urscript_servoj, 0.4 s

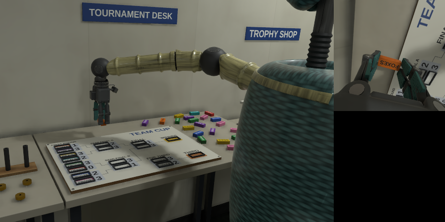R joints 101 10 70 57 109 81 -33, 951 21 71, 0 0 -100, -97 23 0, 55. Torso joints 547. Base. Camera -266 729 545, 71 -64 -29, -66 -75 5
servoj([1.7546, 0.1795, 1.2250, 0.9951, 1.8940, 1.4147, -0.5815])
rq_move(130)
set_torso([0.547])
set_base([0.000, 0.000, 0.0000])

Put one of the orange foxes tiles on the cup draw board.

servoj([1.7709, 0.0507, 1.1897, 0.9570, 1.9523, 1.3883, 0.1858])
rq_move(156)
set_base([0.000, 0.000, 0.0002])
